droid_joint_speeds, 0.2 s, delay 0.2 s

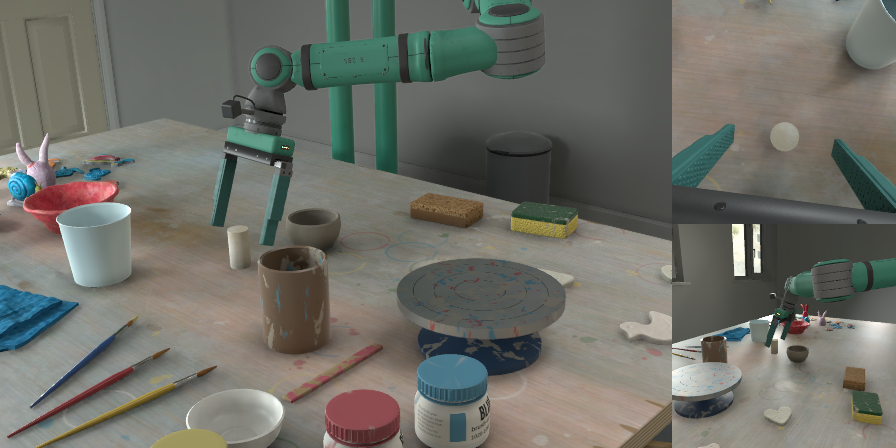R joints 32 83 96 100 115 74 -57, 193 -665 65, 7 -34 -94, -98 -20 0, 128. Camera 1467 -1238 581, -81 48 -35, 52 85 -4

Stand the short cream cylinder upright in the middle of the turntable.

[0.05, -0.05, 0.04, -0.11, 0.03, -0.05, 0.04, 0.44]
